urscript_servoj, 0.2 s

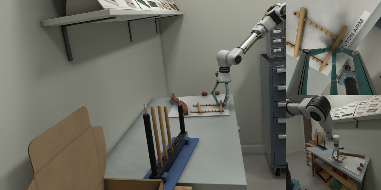R joints 48 86 -83 109 68 -52 -138, 412 -548 27, 12 -2 -99, -97 19 -12, 8, tips 0 -17 199, 6 5 198, -4 4 199. Torso joints 458. Base. Camera 689 1027 560, 12 -96 -25, -99 -8 -14
servoj([0.8305, 1.5068, -1.4525, 1.8993, 1.1886, -0.9082, -2.4139])
rq_move(244)
set_thumb([0.000, -0.017, 0.199])
set_index([0.006, 0.005, 0.198])
set_middle([-0.004, 0.004, 0.199])
set_torso([0.458])
set_base([0.000, 0.000, 0.0000])

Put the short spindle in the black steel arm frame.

servoj([0.8434, 1.5333, -1.4366, 1.9727, 1.1319, -0.9368, -2.4054])
rq_move(255)
set_thumb([0.000, -0.007, 0.195])
set_index([-0.001, -0.003, 0.194])
set_middle([0.005, -0.006, 0.194])
